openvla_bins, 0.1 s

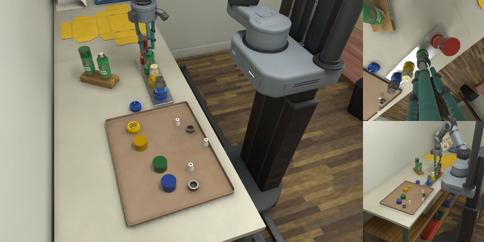R -144 -314 1191, 0 70 72, -31 -68 66, 39. Base. Camera 766, 0 -70 -71

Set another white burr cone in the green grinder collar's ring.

132 129 115 128 128 128 77 128 128 128
